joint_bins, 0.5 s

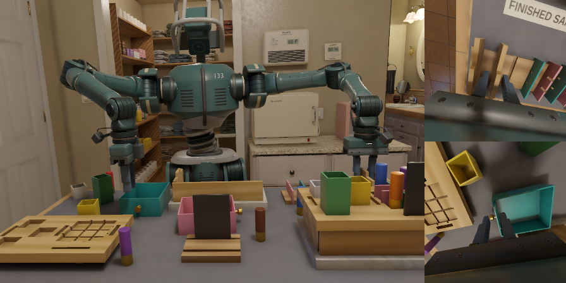R joints 107 39 -122 89 -75 69 141, 514 -231 100, 0 1 -100, -99 15 0, 24. L joints 103 61 -122 79 -79 72 6, 495 441 72, 0 0 -100, -14 -99 0, 28. Torso joints 437. Base. Camera 1341 -57 365, -98 7 -18, 8 100 -4

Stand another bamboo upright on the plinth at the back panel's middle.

128 128 128 128 128 128 128 56 128 128 128 128 128 128 128 1 128 128 128 128
